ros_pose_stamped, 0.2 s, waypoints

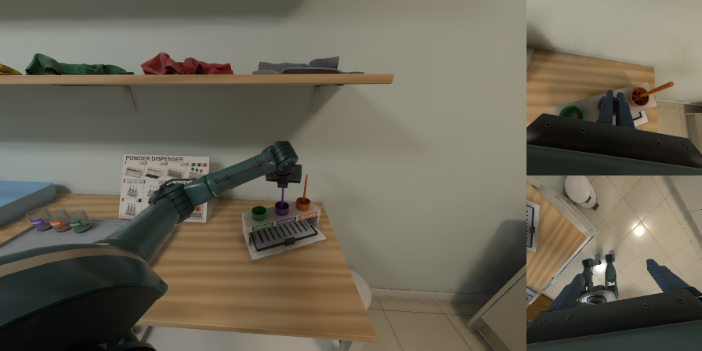R 403 -256 497, 0 0 -100, 0 -100 0, 110. L 616 309 234, 59 28 -76, 43 -90 0, 7. Base. Head 34 27. Camera 104 51 552, 74 50 -45, 56 -83 0
right_pose: {position: {x: 0.4033, y: -0.2556, z: 0.4968}, orientation: {x: -1.000, y: 0.000, z: 0.000, w: 0.000}}
right_gripper: {position: 0.1100}
left_pose: {position: {x: 0.6161, y: 0.3086, z: 0.2339}, orientation: {x: -0.915, y: -0.208, z: -0.338, w: 0.074}}
left_gripper: {position: 0.0067}
base: {forward: 0.0000, left: 0.0000, turn_left: 0.000}
head: {pan: 0.597, tilt: 0.466}

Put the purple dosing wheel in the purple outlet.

right_pose: {position: {x: 0.4041, y: -0.2550, z: 0.4970}, orientation: {x: -1.000, y: 0.000, z: 0.000, w: 0.000}}
left_pose: {position: {x: 0.6162, y: 0.3087, z: 0.2339}, orientation: {x: -0.916, y: -0.209, z: -0.335, w: 0.073}}
left_gripper: {position: 0.0217}
base: {forward: -0.0001, left: 0.0002, turn_left: 0.000}
